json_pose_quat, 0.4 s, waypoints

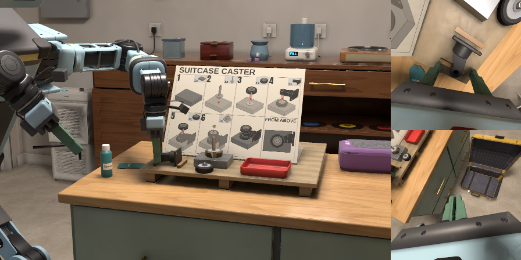R 515 -38 872, 41 49 -77, 76 -65 0, 4. L 385 410 729, 4 0 -100, 55 -83 2, 68. Base. Camera 1309 -791 1154, -54 81 -23, 84 55 -1
{"right": {"position": [0.515, -0.038, 0.872], "rotation": [0.142, -0.853, -0.396, -0.307], "gripper": 0.004}, "left": {"position": [0.385, 0.410, 0.729], "rotation": [0.004, 0.957, 0.288, 0.019], "gripper": 0.068}, "base": [0.000, 0.000, 0.000]}

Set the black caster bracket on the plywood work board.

{"right": {"gripper": 0.000}, "left": {"position": [0.389, 0.413, 0.787], "rotation": [0.002, 0.956, 0.293, 0.026]}}
